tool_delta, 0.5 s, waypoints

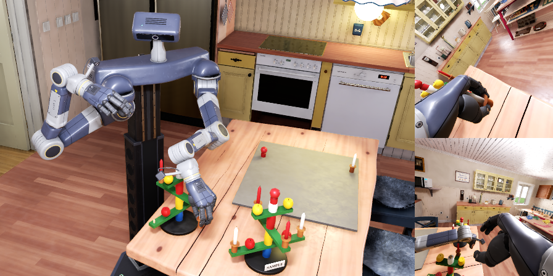R -247 591 1291, 67 74 5, 52 -42 -74, 46, tips 15 16 125, 23 77 126, 6 78 126, -10 40 66, -21 39 59. L 16 907 1142, 10 100 -2, -58 7 81, 11, tips 15 -35 123, 23 -61 125, 5 -60 124, -10 -43 56, -22 -42 51. Base. Camera 1063, 2 46 89, 100 -4 0

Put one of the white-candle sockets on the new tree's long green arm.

R501501502500500500501t500500500m500500500r500501499l500501499 L499499500500500500489t501483494i498510496m500509496r500500500l501501501 B461475500
